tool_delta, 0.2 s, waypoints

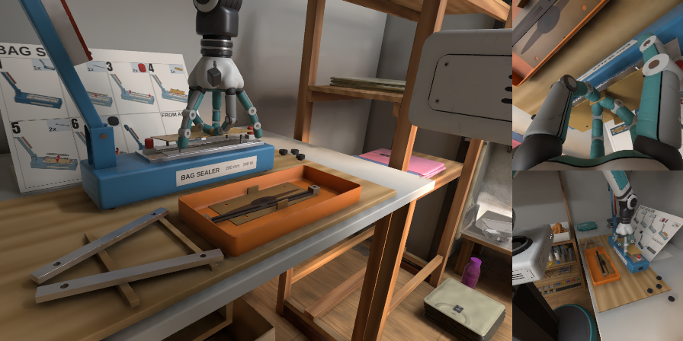R -74 149 625, 0 100 0, -65 1 76, 2, tips 0 -7 132, 89 -29 145, 6 8 133, -6 8 133, -90 -29 145. Base. Camera 264, 2 33 94, 100 -6 0

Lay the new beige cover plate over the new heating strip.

R500499510499500500498t500511492i500500500m491487486r508490490l500499500 B500500500
